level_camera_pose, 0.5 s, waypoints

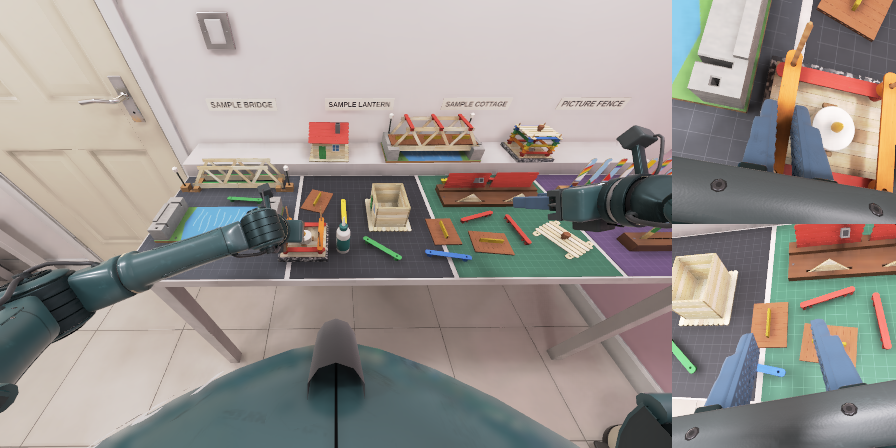R 374 303 354, -16 64 75, 98 0 21, 44. L -127 467 418, -1 77 64, 100 1 1, 13. Base. Head 0 46. Camera 513, 0 72 69, 100 0 0
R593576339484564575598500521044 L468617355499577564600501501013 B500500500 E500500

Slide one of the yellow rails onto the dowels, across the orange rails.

L468616354499577564600501501028
